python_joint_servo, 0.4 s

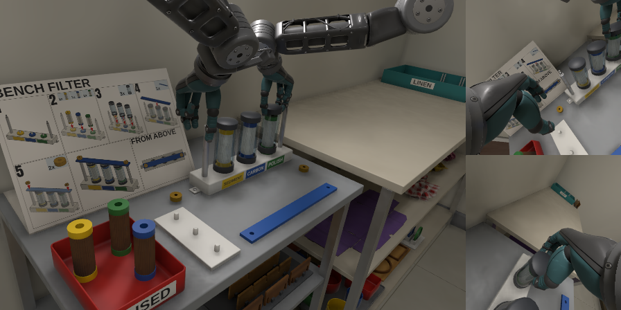R joints -17 3 -35 94 -38 -100 125, 260 -152 175, 1 -1 -100, 1 -100 1, 53, tips 14 12 124, 24 80 125, 5 80 125, -10 42 57. L joints -16 60 -67 123 -38 -53 90, 175 193 217, 0 -1 -100, -98 18 0, 54, tips 15 -12 124, 24 -81 125, 6 -81 125, -10 -40 66. Torso joints 713. Base. Camera -324 630 487, 61 -66 -44, -70 -71 9
right.servo_j([-0.295, 0.049, -0.607, 1.641, -0.665, -1.752, 2.190])
right.gripper.move(0.053)
right.move_thumb(0.014, 0.012, 0.124)
right.move_index(0.024, 0.080, 0.125)
right.move_middle(0.005, 0.080, 0.125)
right.move_ring(-0.010, 0.042, 0.057)
left.servo_j([-0.272, 1.049, -1.167, 2.150, -0.658, -0.930, 1.569])
left.gripper.move(0.054)
left.move_thumb(0.015, -0.012, 0.124)
left.move_index(0.024, -0.081, 0.125)
left.move_middle(0.006, -0.081, 0.125)
left.move_ring(-0.010, -0.040, 0.066)
torso.move(0.713)
base.move(0.000, 0.000, 0.000)

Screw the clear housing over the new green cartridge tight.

right.servo_j([-0.305, 0.373, -0.833, 1.802, -0.646, -1.443, 1.817])
right.gripper.move(0.065)
right.move_thumb(0.015, 0.007, 0.124)
right.move_index(0.024, 0.085, 0.125)
right.move_middle(0.006, 0.086, 0.125)
right.move_ring(-0.010, 0.040, 0.063)
left.servo_j([-0.272, 1.051, -1.167, 2.150, -0.658, -0.929, 1.570])
